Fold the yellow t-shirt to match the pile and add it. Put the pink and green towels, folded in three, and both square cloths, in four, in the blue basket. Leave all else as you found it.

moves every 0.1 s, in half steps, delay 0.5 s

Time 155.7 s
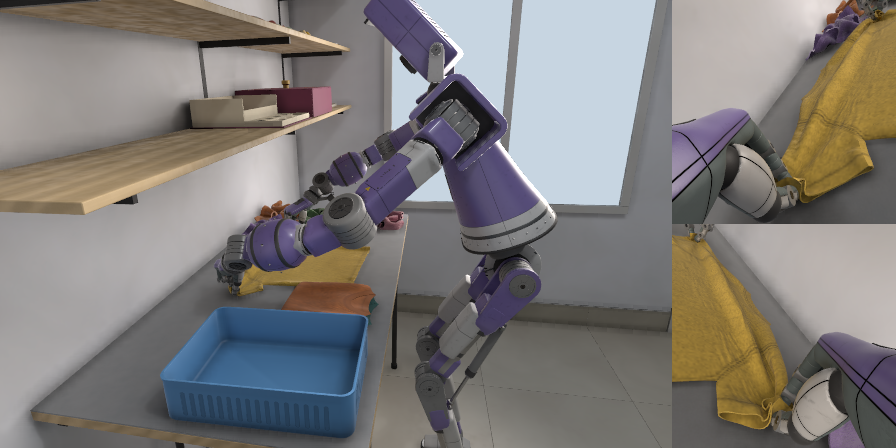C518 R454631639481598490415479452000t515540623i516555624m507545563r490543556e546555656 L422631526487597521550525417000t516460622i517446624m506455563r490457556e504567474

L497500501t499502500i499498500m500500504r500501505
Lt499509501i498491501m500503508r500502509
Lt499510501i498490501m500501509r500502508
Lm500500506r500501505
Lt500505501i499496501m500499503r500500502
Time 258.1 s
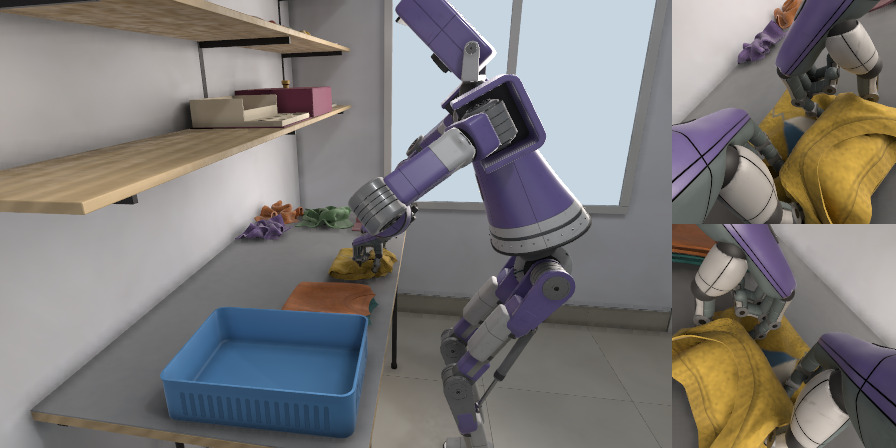C518 R526630580497600500403497474021t515522625i515574626m507543575r490540566e577561654 L519630554498600502576503435021t515478625i515426625m507456574r490460566e519557468

Ri500501500 Li500497500
hold
Rt500496500i500503500 Lt500502500i500497500
Lt500504500i500495499
R500502500
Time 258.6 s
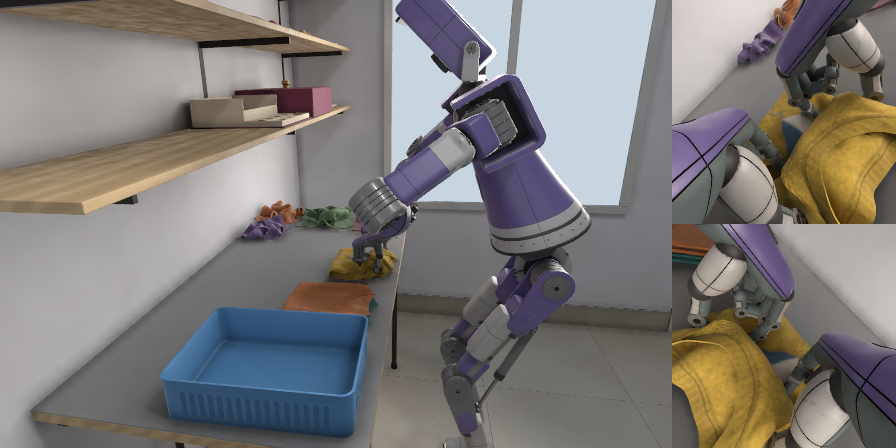C518 R526630580497600499403497474028t515518625i515579625m507543575r490540566e577561654 L519630554498600502576503435028t515482625i515423626m507457574r490460566e519557468

hold
Rt501497500i501504500 Lt500503500i500496500
Rt501496500i501505500 Lt500504500i500494500
Rt500496500
Ri500503500
Rt500497500i500504500 Lt500503500i500496501
Rt500496500i500506500 Lt501504500i501495501
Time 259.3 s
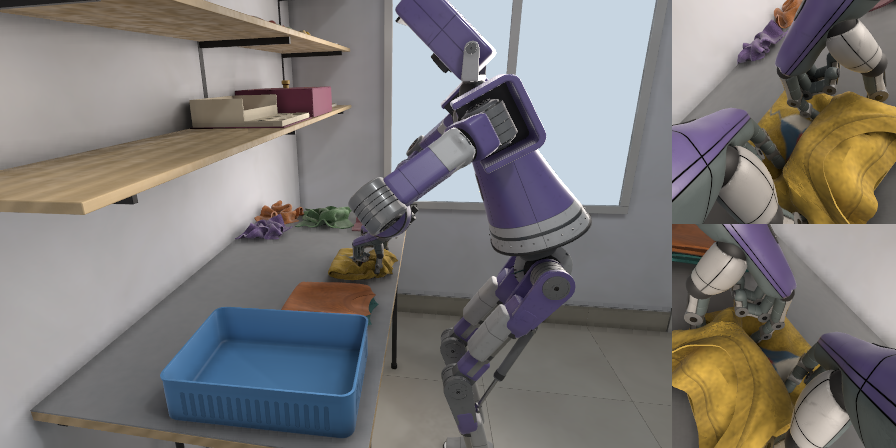C518 R526630580497600499403497474033t515514625i515581625m507543575r490540566e577561654 L519630554498600502576503435034t515486625i515418625m507457574r490460566e519557468

hold
hold
Rt500501500i500501500 Lt500495500i500505500r500500499
Rt500508500i500491500m500500498r500500499 Lt500485499i500515500m500500497r500500497
Rt501517499i501482500m500500497r500500497 Lt501476497i501524498
Rt501523497i501476498m500500497 Lt501479497i501521498m500500497r500500497
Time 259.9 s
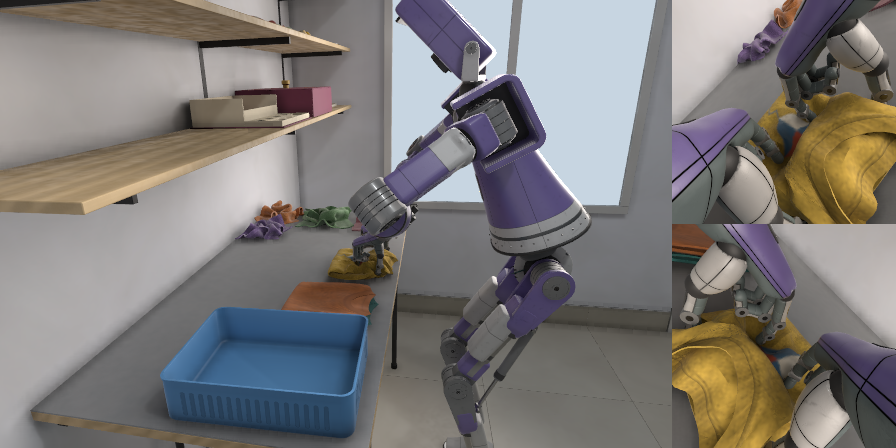C518 R526630580497600499403497474043t515508625i516589625m507543575r490540566e577561654 L519630554498600502576503435044t515492625i515410626m507457574r490460566e519557468

Rt501516498i501484498m500500497r500500497 Lt501486498i501513498m500500497r500500497
Rt500510498i500490498m500500497r500500497 Li500505499m500500497r500500497
Rt500503500i500497500m500500497 Lt499499501i499501500m500500497r500500497
Rt499500501i499500501m500500497r500500497 Lt499501501i499499500m500500497r500499497
R500498500500498500500t499498501 L500498500t499502501i499499501
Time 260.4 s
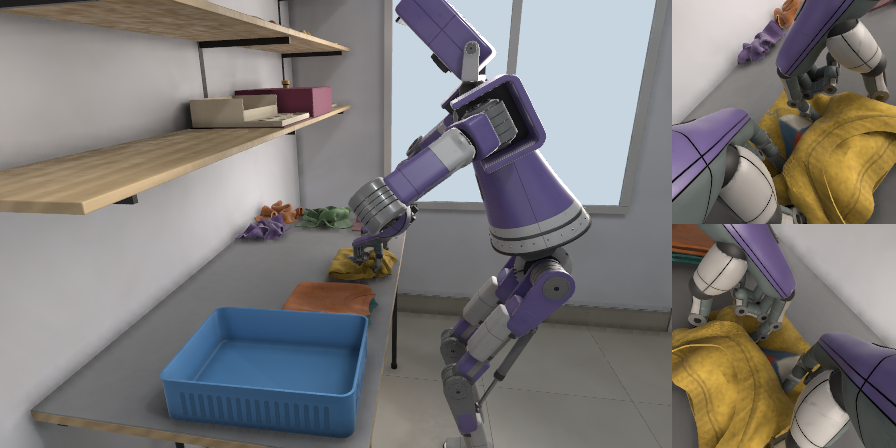C518 R526630580497600499403497474022t516522624i516574625m507543572r490540564e577561654 L519630554498600502576503435013t516472623i517431624m507456571r490460563e519557468

R501484504500492500500t499493501i499505501m499500500r499500500 L499484496500508500500t500506501i500495501m500500501r500500501
R503468510500486500500t500494501i500503501m500499503r500500504 L497468490498516499500t500506501i500497501m500500505r500501505
R502460511501482498500t500488501i499509500m500498504r500499506 L496460488498520499500t500513501i500491501m500500506r500501506
R504458512501480498500t500496501i499503500m500499504r500500505e501454522 L496458488499520497500t500506500i499498500m500500506r500500506
R503460510501482498500t500493500i500507500m500501504 L495460490499518497500t500509500i499494500
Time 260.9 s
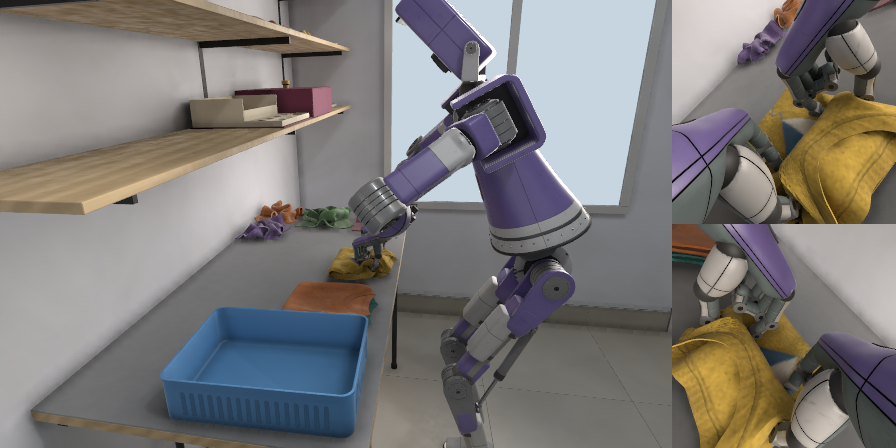C518 R526630580497600499404497474010t515530623i516566625m507543567r490540560e577561654 L519630554498600502576503435008t515468623i516433624m507456567r490459558e519557468

R502460511501482498500t500499500i500501500 L497460490498520499500t500502500i500499500
R504462512501482498500t500493500i500506500 L498462489498520499500t500507500i500494500e493450483
R502460511501482498500t500498500i500501500 L497460490499520497500t500502500i500498500e493448483
R503460510501480498500t500497500i500503500 L495460490499520497500t500503500i500497500e495448483
R503464510501482498500 L497464490499518497500e499454485
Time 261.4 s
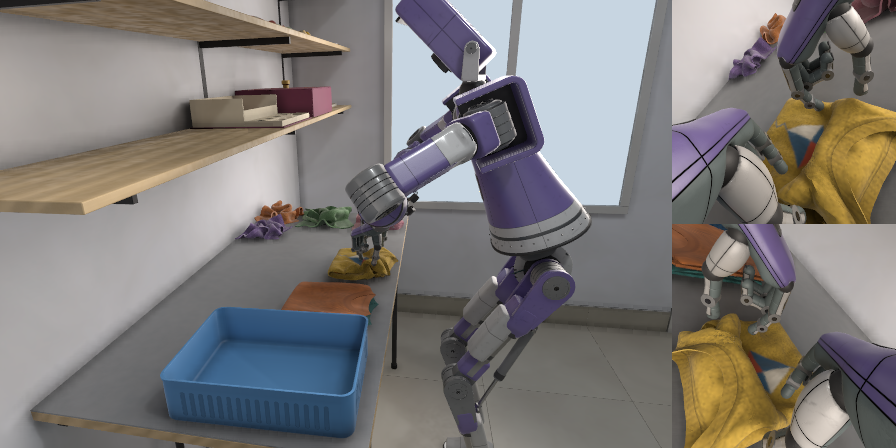C518 R526620582498600500409498459023t515520625i515574625m506542572r490540566e578551660 L518620551499600501564502423023t515480624i515426625m507457574r490460566e517547462

R502476507501488498500 L496474492e501470492
R501490503 L499490497500504500500i500499500e499486497
R500500500
hold
R500502500t500501500i500499500 L500502500500502500500t500499500i500501500
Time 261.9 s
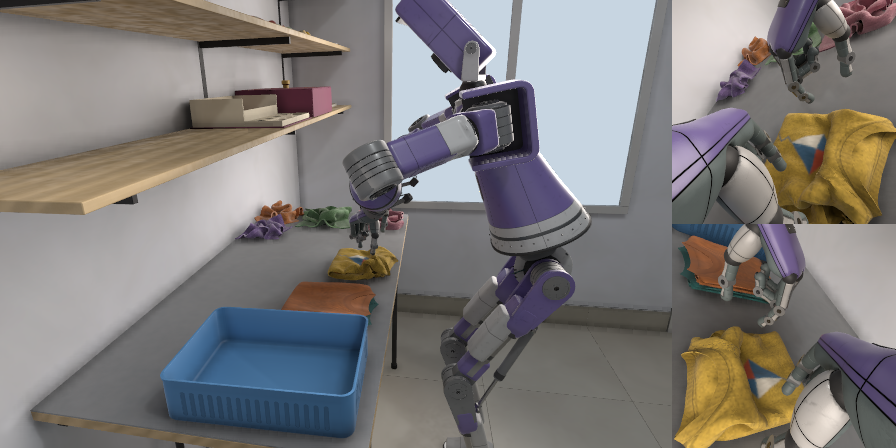C518 R527610585499600500417500444031t515515624i515579625m506543574r490540566e581541664 L518610548500600500549500413031t515485624i515422625m507457574r490460566e516534457

R505504498500490500500 L504504499500512500500
R511506493500478500500t500502500i500498500 L511506500500524500500t500498500i500502500
R516508491500474500500t500505500i500495500 L515508501500530500500t500495500i500505500m500500499r500500499
R519508490500474500500t500502500i500498500 L516508502500530500500t500498500i500502500m499500500r500500499
R521510488500472500500t500504500i500496500 L521510501500530500500t500496500i500504500
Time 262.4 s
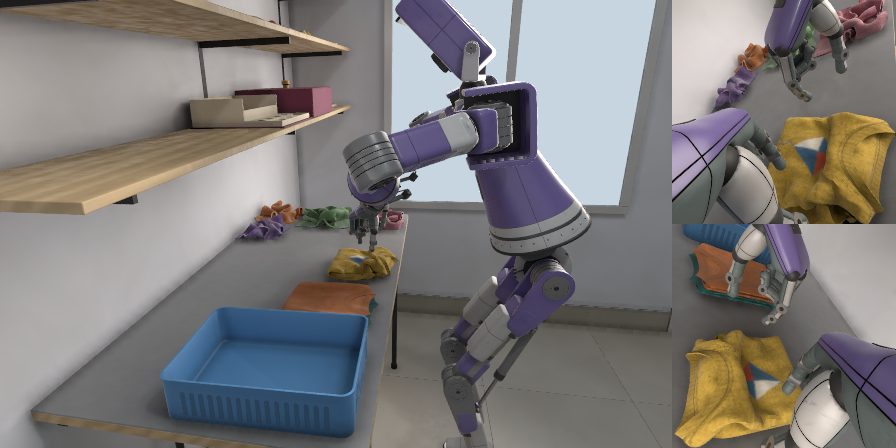C518 R527609586500600500418500442031t515515624i515579625m506543574r490540566e581540664 L517609548500600500547500412031t515485624i515421625m507457574r490460566e515532457

R521510488498472499500t500499500i500499500 L522510499500530500500t500499500i500501500r500500501
R524510487498474499500t500501500 L522510499500530500500t500497500i500505500r499500500
R522510487500474500500i500499500 L521510501500530500500t500499500i500501500r500500501
R522512487500474500500 L521512501500530500500
R521514488501474498500t500502500i500498500e480492495 L519514500498530499500i500501500
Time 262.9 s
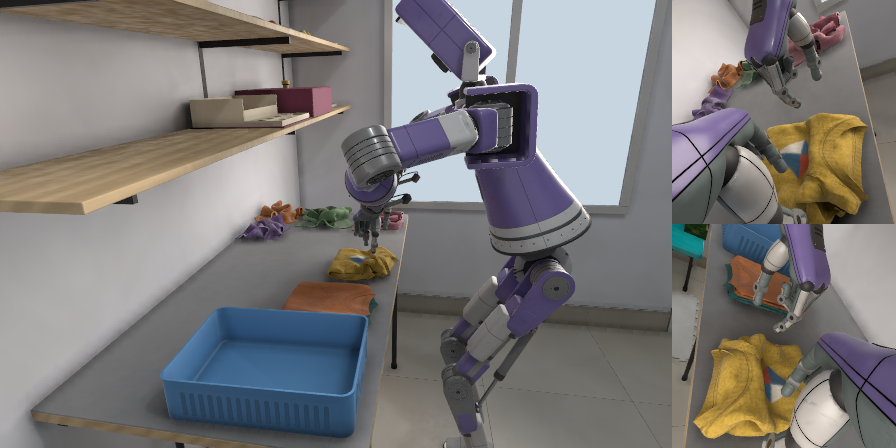C518 R532611583500600501433500425026t515519624i515575625m506543574r490540566e581539664 L521611548500600500523500403026t515482624i515425625m506457574r490460565e514529458

R518514492501474498500t500505499i500495499 L516514502498530499500t500499500i500501500
R513514494500474500500t500502500i500498500 L515516501500530500500t500498500i500502500
R510518495498472499500t500503500i500497500 L511518500500530500500t500496499i500505499r500500499
R506520496500474500500t501508499i501492499m500500498r500500498 L506520500500528500500t500499500i500501500
R503530497500484500500t500500501i500501500m500500501r500500501 L502528501500518500500
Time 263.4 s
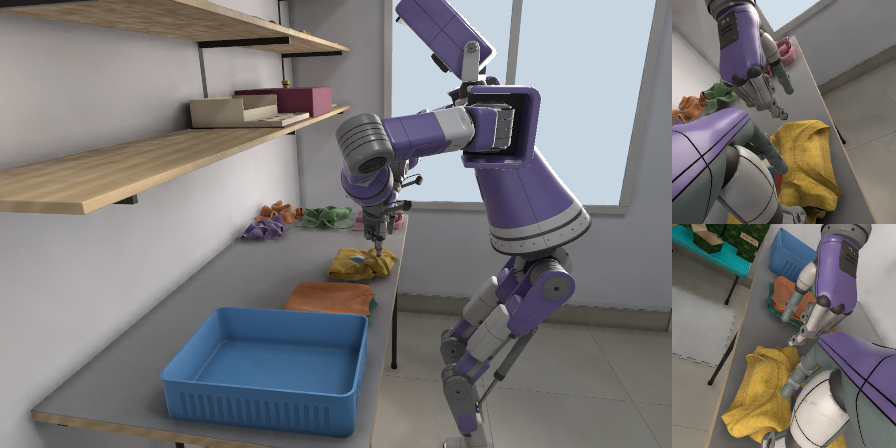C518 R538614580500600500454500411024t515520624i515573625m506543574r490540566e578537664 L527614548500600500495500400023t515480624i515427626m506457574r490460566e511523464

R501538498t500498500i500503500m500500501r500500501 L500538500i499499500
R501542498r500500501 L500542500r500500501
R500538500 L500540500
R500530500 L500530500
R500522500 L500520500
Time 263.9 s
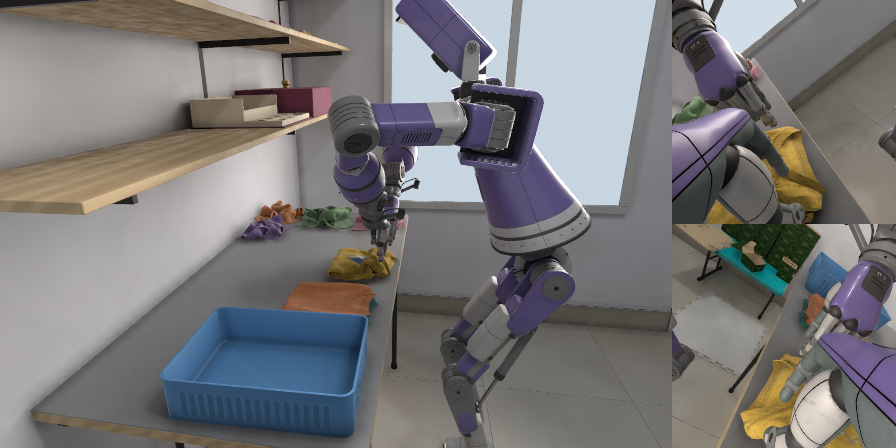C518 R540619579500600500474500403013t516527624i516567625m507543573r490540565e572537662 L529619548499600500471500404020t515478624i516429625m506457574r490460566e507517476

R500514500 L500514500
R500510500 L500512500
R500508500 L500508500
R500506500 L500506500
R500504500
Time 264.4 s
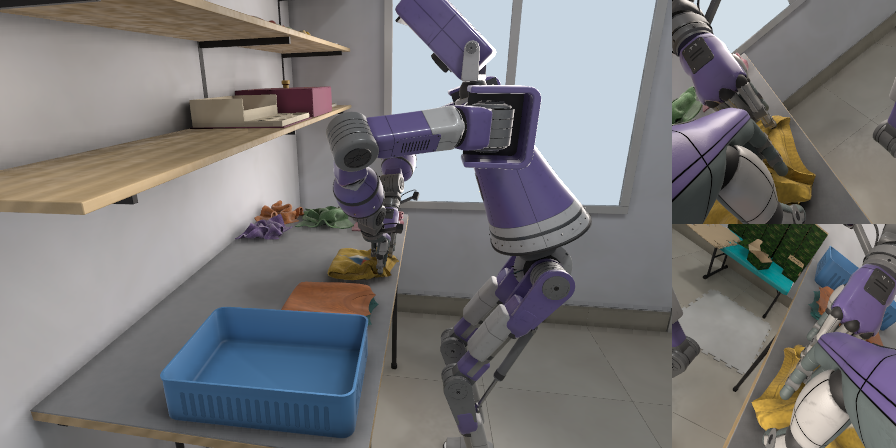C518 R540628578500600500474500403020t515523624i515572625m507543574r490540566e570542660 L529628548500600500471500404020t515478624i515429625m506457574r490460566e507526477

hold
hold
Rt500502500i500498500 Lt500498500i500502500
Ri500499500 Lt500497500r500500499
Rt500507499i500494499m500500498r500500499 Lt500492499i501508499m501500498r500500498
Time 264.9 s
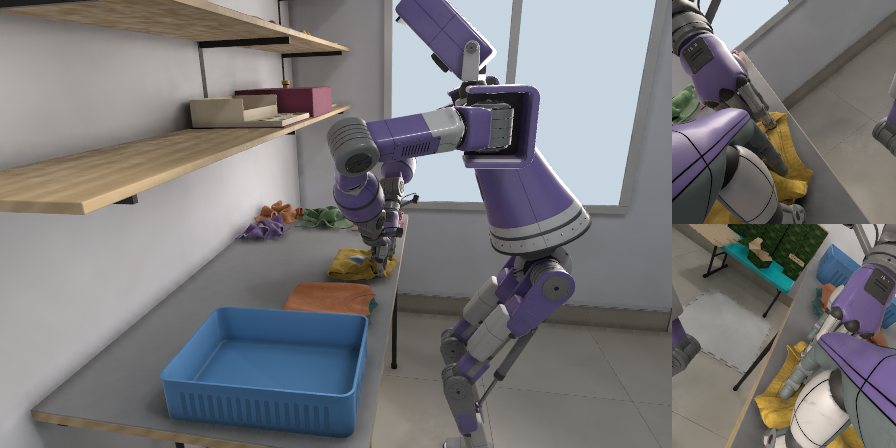C518 R540630578500600500474500403020t515523624i515572625m507543574r490540566e570543659 L529630548500600500471500404020t515478624i515429625m506457574r490460566e507528477

Rt500502500i500497500m500501500r501500500 Lt499500500i500501500m501500500r500500499
Rt500505499i500496499m500500499r500500499 Lt500495499i500506499m500500499
Rt500498501i500501501m500500501r500500501 Lt500502500i500498500m500500501r500500501
Rt500502500i500498500r499500500 Lt500496499i500504499m500499500r499500500
Rt501507499i501493499m500500498r500500498 Lt500501501i500500501m500500501r500500501
Rt500502500i500497500m500500501r500500501 Lt500499500i499500500
Rt500503500i500498500m499500500r501500500 Lt501493499i501506499m500500499r500500499
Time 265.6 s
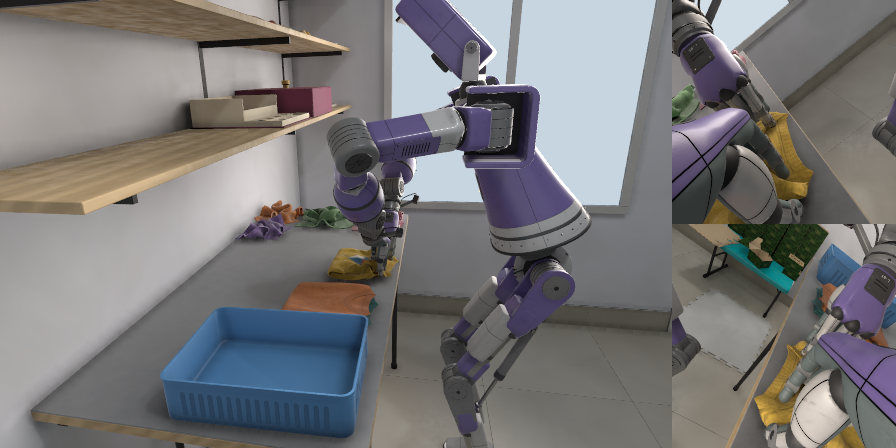C518 R540630578500600500474500403012t515528624i516567625m507543573r490540565e570543659 L529630548500600500471500404012t515473624i515434625m506457573r490460565e507528477

Rt500507498i500493498m500500498r500500498 Lt500500501i500501500m500500501r500501500
Rt501515495i502485495 Lt500495499i500506499m500500499r500500499
Rt501513496m500500497r500500497 Lt499502501i499498501m500500501r500500501
Rt501506499i501495499m500500497r500500497 Lt500496499i500503499r500499500
Ri500496499m500500497 Lt500500501i500500501r500500501
Rt500507498i501493498m500500497r500500497 Lt500498500i500502500
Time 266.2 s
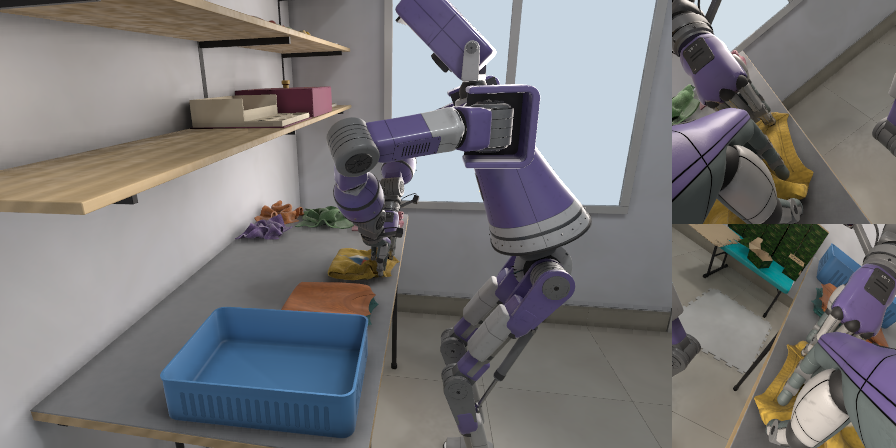C518 R540630578500600500474500403007t516531624i516564625m506543574r490540566e570543659 L529630548500600500471500404007t516469623i516437624m506457573r490460565e507528477

Rt500509497i501491497m500500497r500501497 Lt500493498i501507498m500500498r500500498
Rm500500497 Lt501485495i502515495m500500497r500500497
Rm500500497r500501498 Lt501485495i502515495m500500497
Rt501510497i502490497r500501498 Li502510497m500500497r500500497
Rm500501498 Lm500500497r500500497
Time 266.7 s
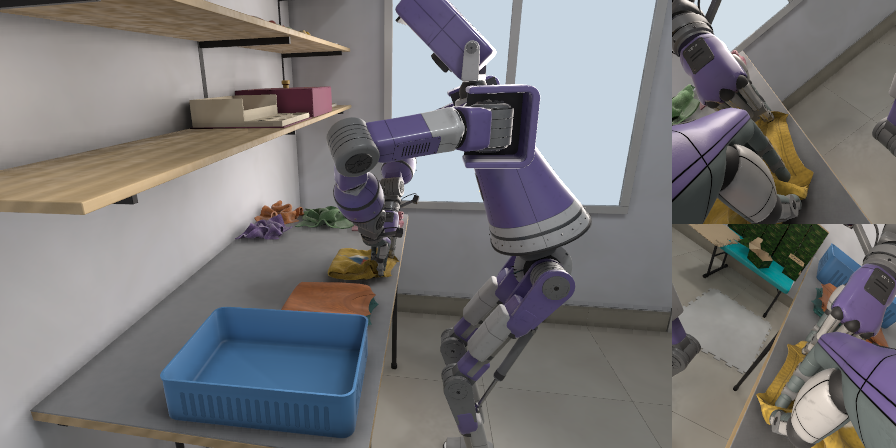C518 R540630578500600500474500403000t516540622i517555623m507543568r490540561e570543659 L529630548500600500471500404006t515468624i515438625m507457574r490460566e507528477

Rr500501499 Li502510496m500500497
Rt500512496i501489496 Lt501489496i501511496m500500497r500500497
Rm500501499 Lm500500497
Ri502488496 Lm500500497r500499497
Lt501488496i502511496m500500497
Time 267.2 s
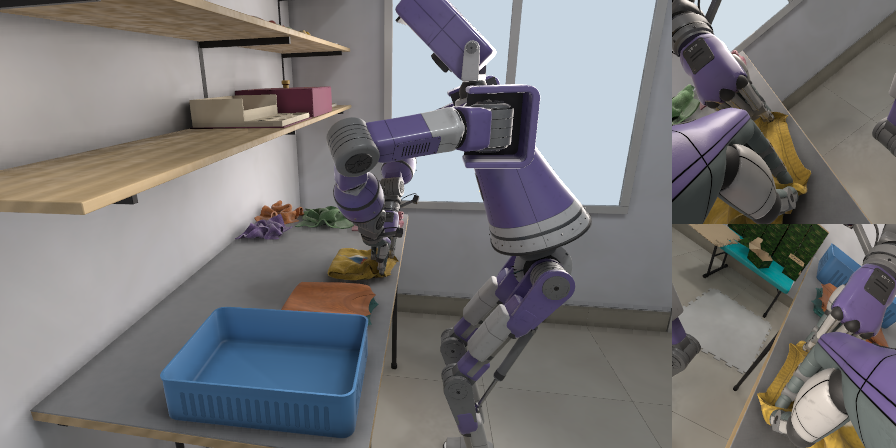C518 R540630578500600500474500403000t516540622i517555623m507544564r490542557e570543659 L529630548500600500471500404000t516461622i517445623m507457570r490460562e507528477

Rt501513495 Lr500499498
Ri502487495 Lm500499498r500499498
Li502512496
Li502512495r500499499
Lt501487495m500499499r500499500
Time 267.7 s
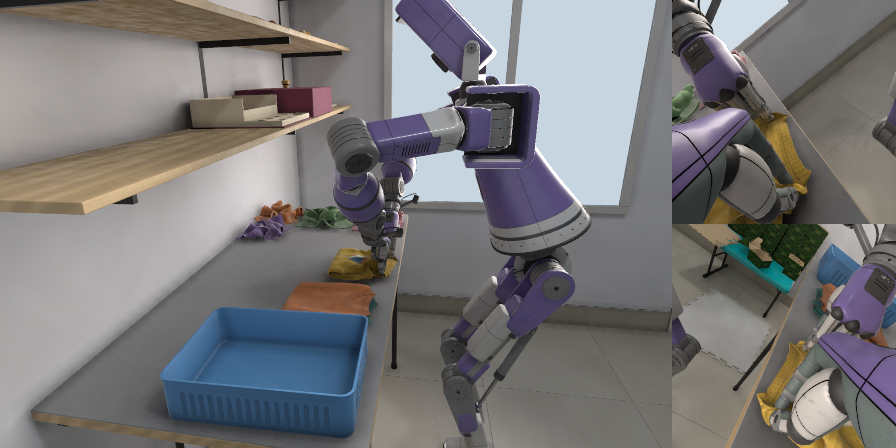C518 R540630578500600500474500403000t516540623i517554624m507545563r490543556e570543659 L529630548500600500471500404000t516461623i516445624m507456565r490459558e507528477

R499494502 L501496498i502513495
R501486503 L501486498
R502478501 L501476496
R500472500e500480506 L501472496501500498500
R499468502 L501470496
R499466502 L501468496
R497466501 L501466498500498500500
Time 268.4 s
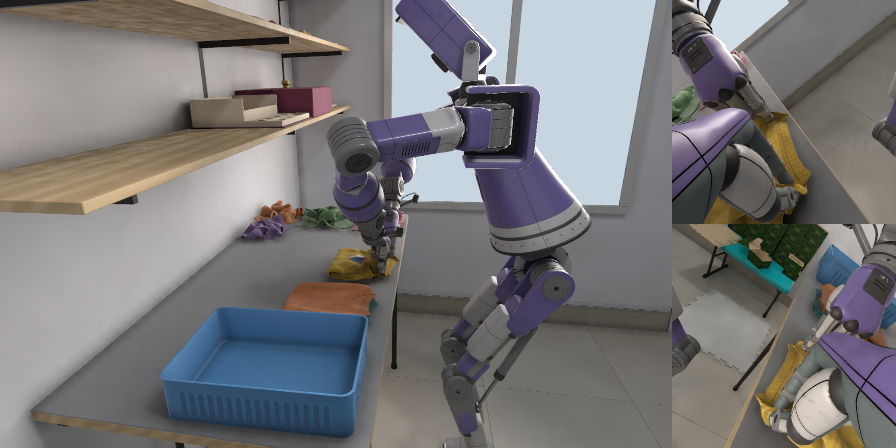C518 R540629578500600500474500403000t516540623i517554624m507545563r490543556e571542660 L529629548500600500471500404000t516461623i516445624m507455562r490457556e507527477

R496466501500502500500 L496466499498496499500
R491464501500504500500 L489464500498494499500
R485464505500506500500 L487462502500494500500
R478462507500506500500 L482460502500494500500
R474460508 L477460505500492500500
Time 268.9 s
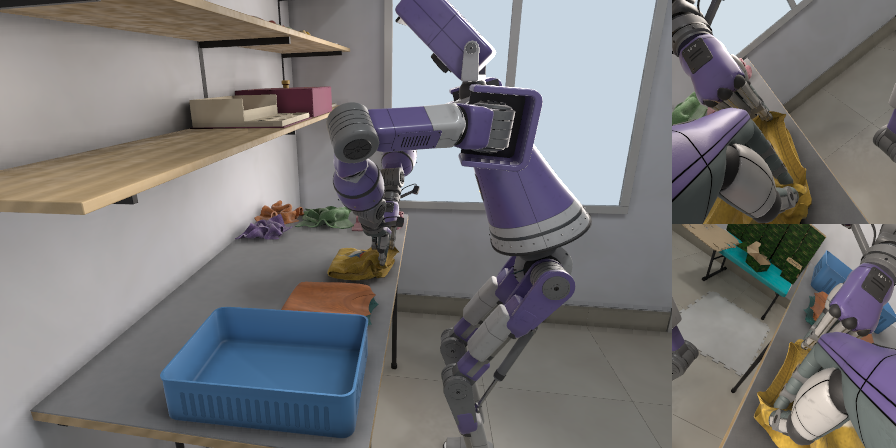C518 R540621579500600500474500403000t516540623i517554624m507545563r490543556e572537661 L530621547500600500471500404000t516461623i516445624m507455562r490457556e507519475

R472460507500504500500 L473462505500494500500e508458503
R467460509500506500500 L470462506500494500500e508458501
R467462509 L468462508500494500500e509466499
R466466511500504500500 L468464508500494500500e509484482
R464468511500506500500 L468466508500494500500e509508463
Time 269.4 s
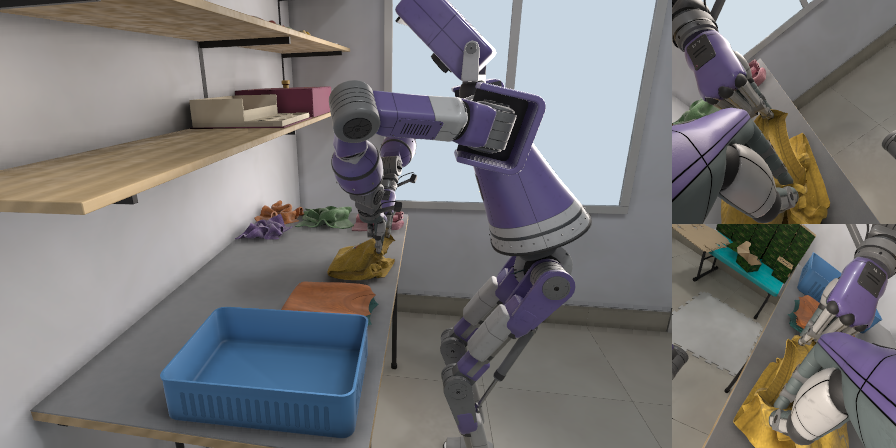C518 R535610580500600500470500404000t516540623i517554624m507545563r490543556e573532663 L526610548500600500477500403000t515461623i516445624m507455562r490457556e508508476

R463468508 L468468506501494498500e509524457
R462468510502504501500 L466468507500494500500e508524458
R458470510502506501500 L461470507500494500500e507524469
R455474514501506498500 L456474510500494500500e504532472
R446470515500506500500 L447468511500492500500e503526480
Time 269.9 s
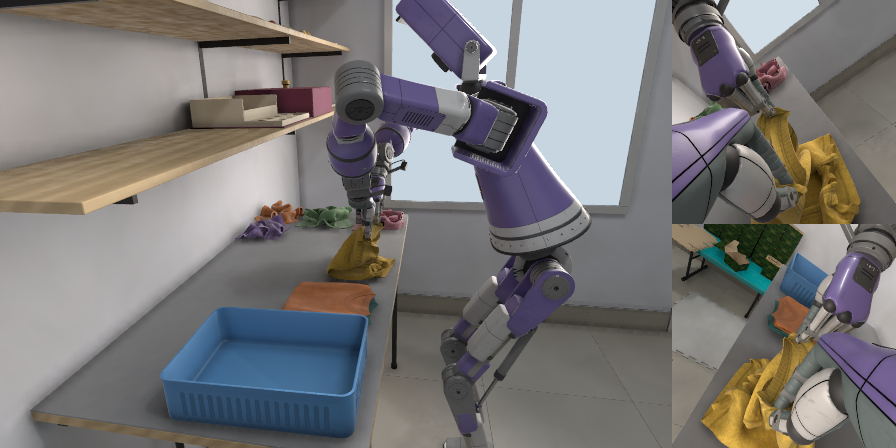C518 R527601582500600500466500406000t516540623i517554624m507545563r490543556e572527663 L517601550500600500482500402000t515461623i516445624m507455562r490457556e510502472

R444474514500506500500 L445474510500492500500e499514497
R441468515499506502500 L440470513502492501500
R443476516500506500500t501514495 L444478514500494500500
R446480515500506500500 L447478513500494500500
R451480512500506500500 L449478512499494502500
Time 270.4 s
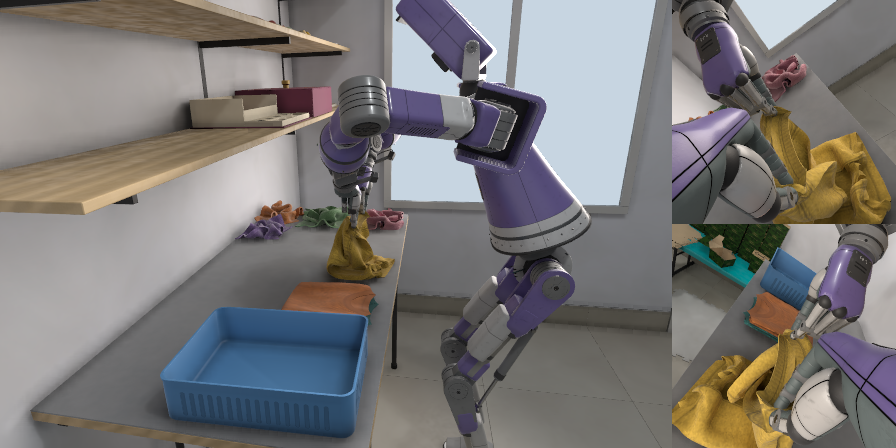C518 R515593585501600500462500408000t516540623i517555624m507545563r490543556e568523662 L507593552501600499488500401000t515461623i516445624m507455562r490457556e512510464

R458484510502506501500e481488489 L457482508500492500500
R469488508502504501500i502486494 L470488506500494500500
R485494505 L486494503
R497498503500502500500
hold
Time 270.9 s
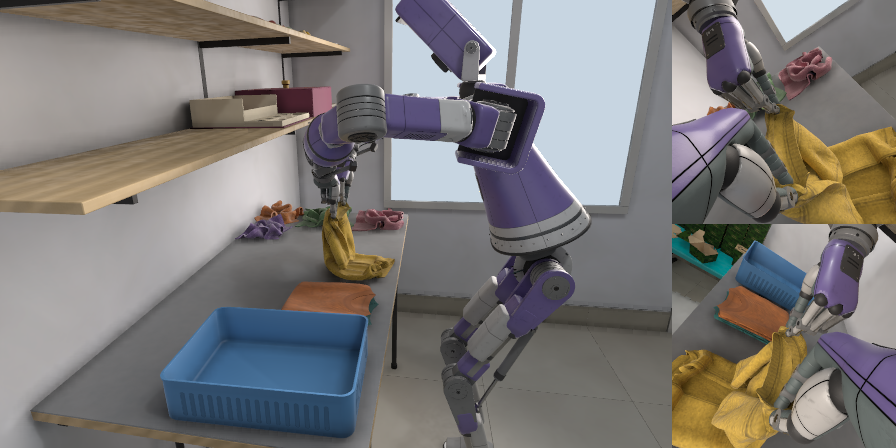C518 R500586589500600500457500410000t516540623i517555625m507545563r490543556e563522659 L492586555501600500494500400000t515460623i516445624m507455562r490457556e511511467

hold
L499500497
hold
hold
R500500500 L500500500
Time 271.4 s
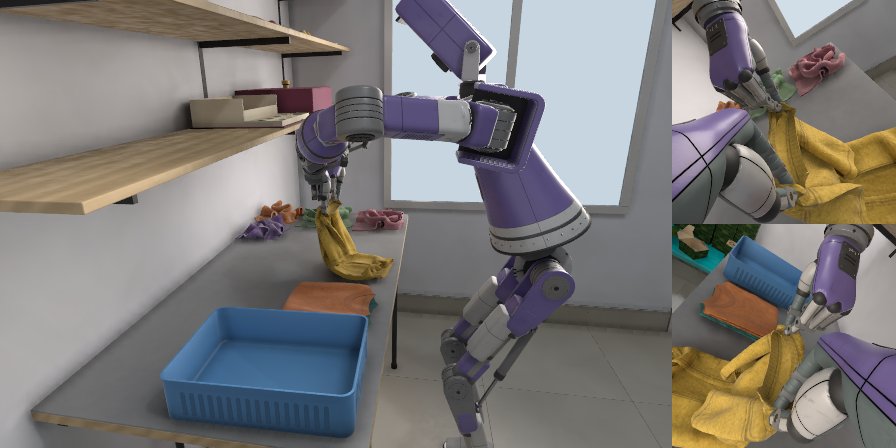C518 R496584590500600500455500411000t516540623i518555625m507545563r490543556e561520657 L488585556501600500496500400000t515460623i516445624m507455562r490457556e510511468

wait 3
R500506500 L500506500
R502514501 L501510498501498503500
R502518501 L501514498
R502518501 L499516497
R502518501 L499518497e499502504
R502518501 L501518496
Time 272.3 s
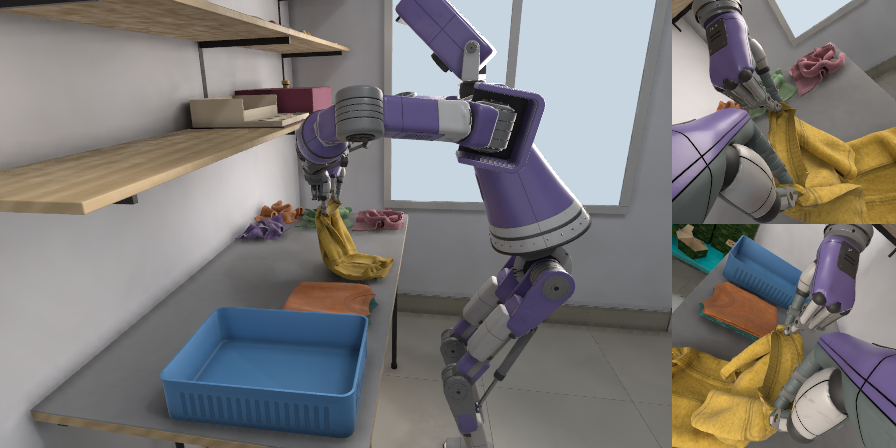C518 R496585590500600500455500411000t516540623i518555625m507545563r490543556e561520657 L488585556501600500497500400000t515460623i516445624m507455562r490457556e510511468

R506518500 L508516496
R513518498 L515518493
R523516495499500502500 L520516490
R530516494 L527516489
R534516493500500500500 L532516488
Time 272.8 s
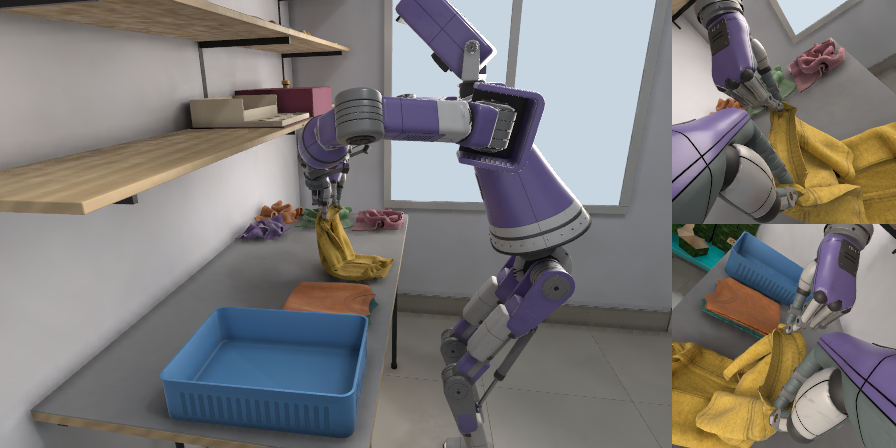C518 R496589590500600500455500411000t516540623i518555625m507545563r490543556e561522657 L488589556500600500497500400000t515460623i516445624m507455562r490457556e510512468

R534516493 L532516488
R532518492 L532518488
R532522492 L532520488e504510489
R534524493 L532522488e505522480
R534522493e509502505 L532524488e507528481
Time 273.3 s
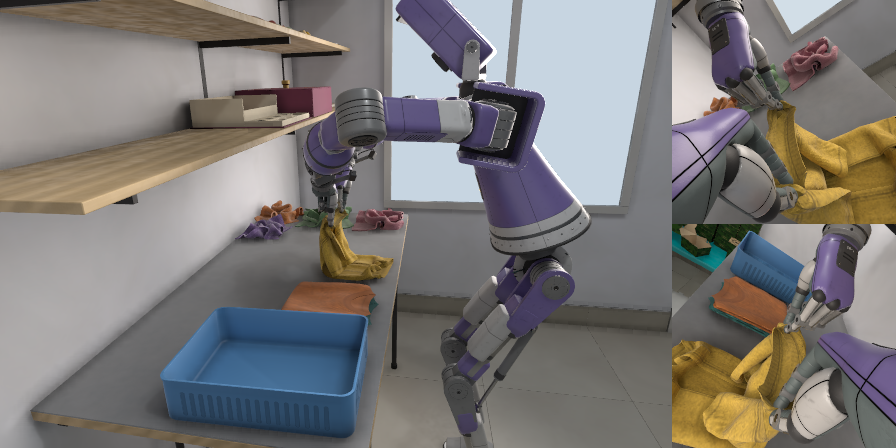C518 R503594588500600500455500411000t516540623i518555625m507545563r490543556e563524659 L494594553500600500497500400000t515460623i516445624m507455562r490457556e511512466

R532522494 L531524490e506532483
R529522496 L529522489e508530484
R534530495 L532528488e506526483
R532528494 L529526489
R532530494 L531530490
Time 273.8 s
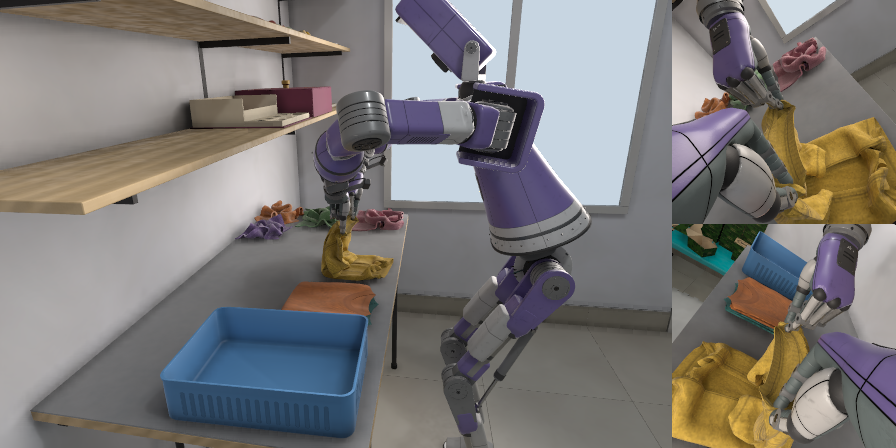C518 R512600586500600500455500411000t516541623i518555625m507545563r490543556e567526661 L503600550500600500497500400000t515460623i516445625m507455562r490457556e512516463

R530528494 L527528490
R525526494 L524528492
R520522497 L518522492
R513512500 L510512495
L503504497
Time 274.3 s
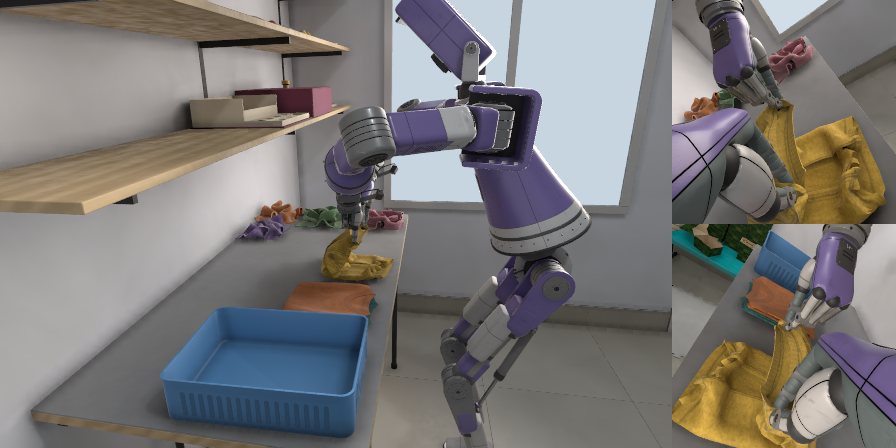C518 R520606584500600500455500411000t516541623i518555625m507545563r490543556e569529662 L511606548500600500497500400000t515460623i516445625m507455562r490457556e513522459

hold
R499502502
hold
hold
R496514501 L496514499
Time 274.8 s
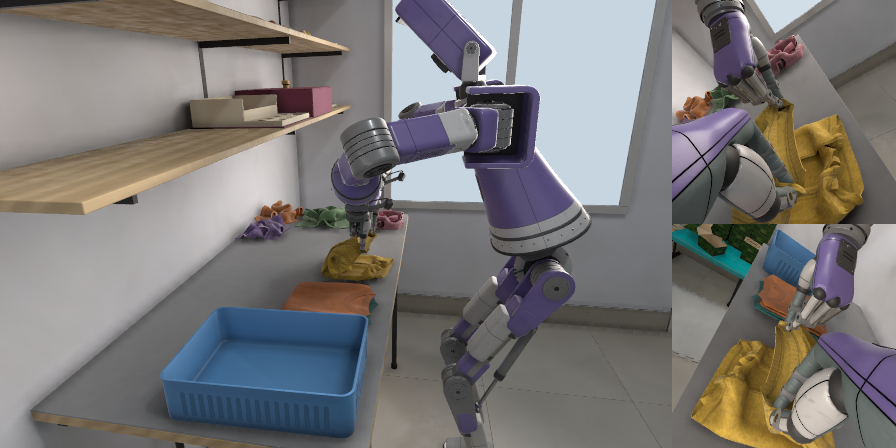C518 R524611583500600500455499411000t516541623i518555625m507545563r490543556e571531662 L515611547500600501497501400000t514460623i516445625m507455562r490457556e514526458

R494528500 L494528498
R492540499 L495540496
R492542499 L495542496
R494542500e481514487 L495542496
R494538500e483512488 L494538498
R496536499e487516489 L496536499
R500534500503500499500e493520491 L499534497498500499500
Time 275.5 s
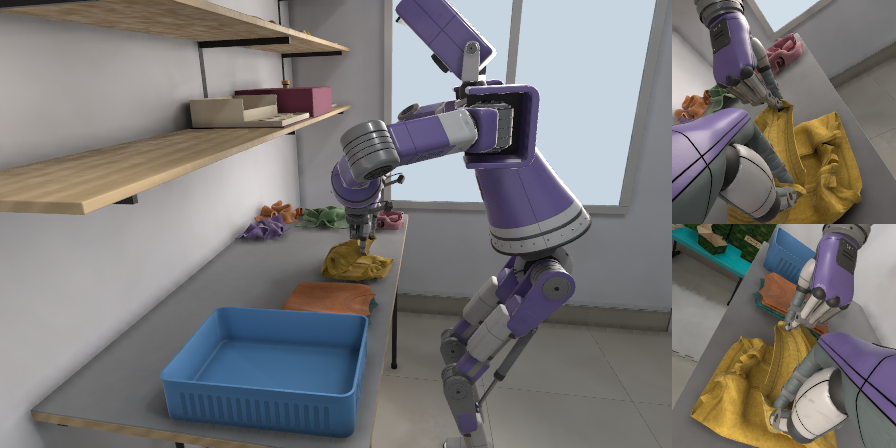C518 R523614583500600500455500411000t516541623i518555625m507545563r490543556e569534661 L515614547500600500497500400000t515460623i516445625m507455562r490457556e514529459

R500530500 L499530497
R497526501500500500500 L498526499
R500522500 L498524499
R499516502 L498518499
R499510502 L499510497
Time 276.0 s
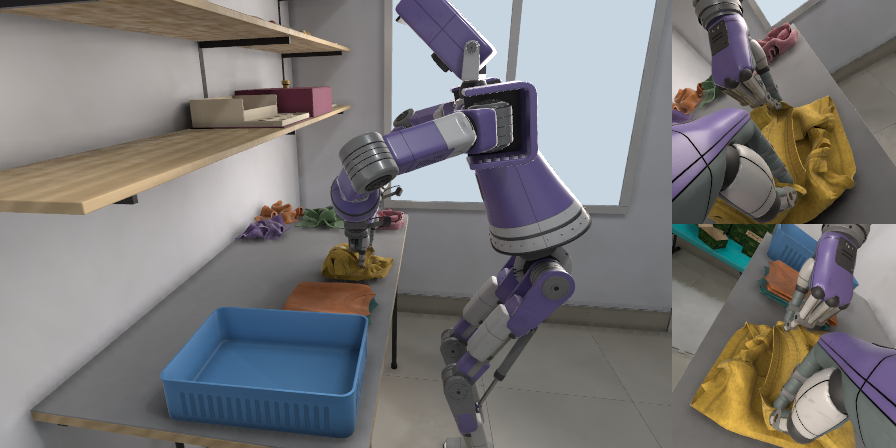C518 R522625582500600500455500411000t516541623i518555625m507545563r490543556e565538658 L514625546500600500497500400000t515460623i516445625m507455562r490457556e514535461

R499506502 L499504497
hold
L498502499
hold
hold
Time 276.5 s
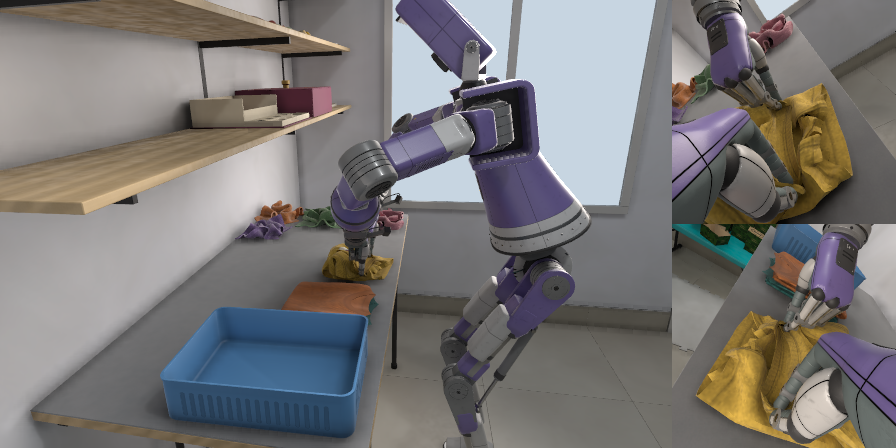C518 R522630582500600500455500411000t516541623i518555625m507545563r490543556e564541656 L514630546500600500497500400000t515460623i516445625m507455562r490457556e514538463

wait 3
R499504502 L499504497
R499506502 L499506497
R500508500 L501508498499500502500
R499508502 L500508500
R499506502 L501506498500500500500
hold
hold
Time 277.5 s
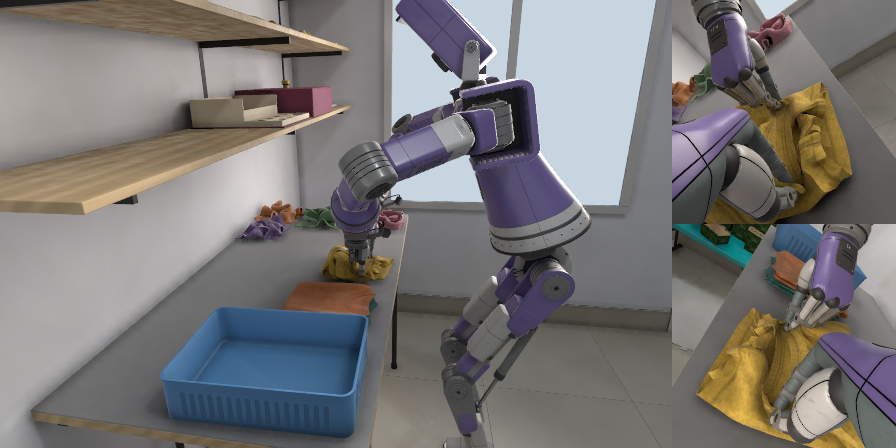C518 R522631582500600500455500411000t516541623i518555625m507545563r490543556e564542656 L514631546500600500497500400000t515460623i516445625m507455562r490457556e514538463

R511504500 L510506495
R524504498 L522506493
R531504496 L531504492
R532504494 L533504491
R532504494 L531506490
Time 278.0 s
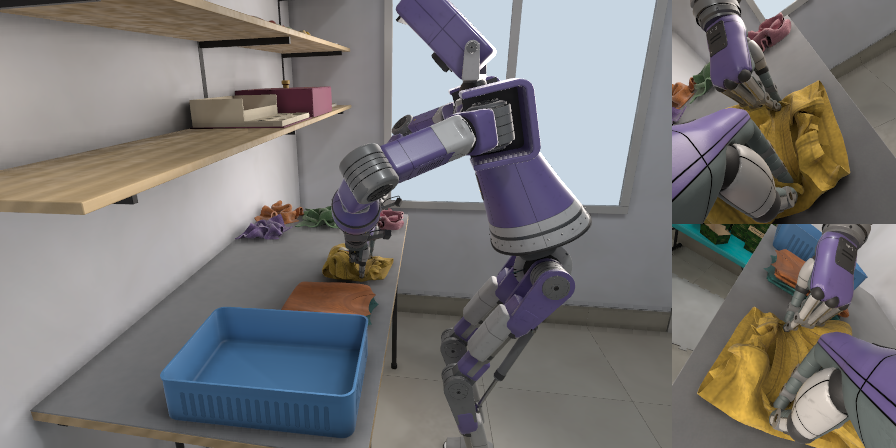C518 R522632582500600500455500411000t516541623i518555625m507545563r490543556e564542656 L514632546499600500497500400000t515460623i516445625m507455562r490457556e514539463

R532504494 L529506491
R532504494 L531504492
R531504496 L531504492
R532504494 L531506492
R532504494 L531506490
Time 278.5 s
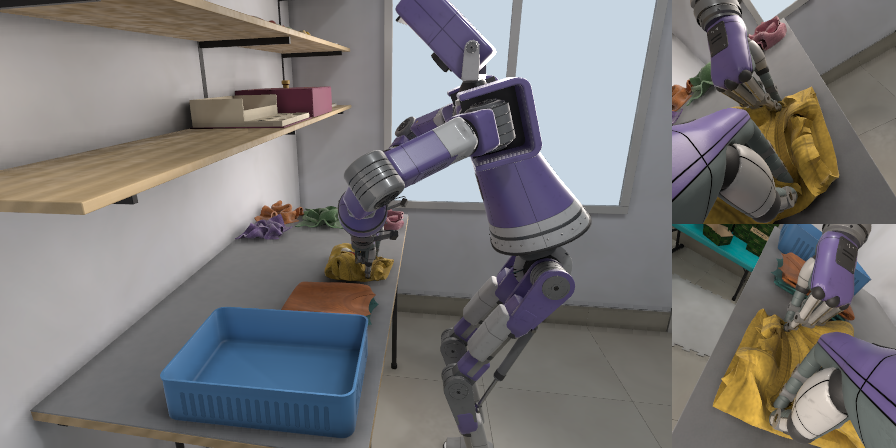C518 R528632581500600500455500411000t516541623i518555625m507545563r490543556e569545658 L520632545499600500497500400000t514460623i516445625m507455562r490457556e518543458

R531504496503502499500 L531506490
R531504496 L531506490
R532504494 L531506490
R531504496 L529506491
R520504499 L519506494
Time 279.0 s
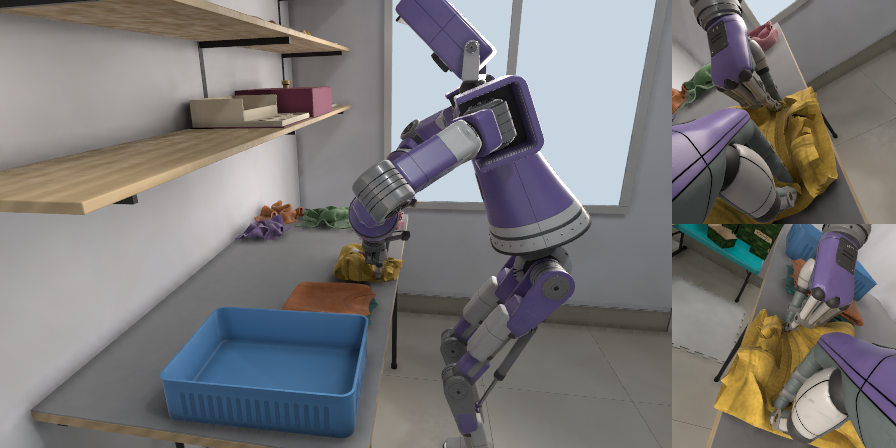C518 R535632579500600500455500411000t516541623i518555625m507545563r490543556e574547659 L527632543499600500497500400000t514460623i516445625m507455562r490457556e522547454

hold
hold
hold
hold
hold
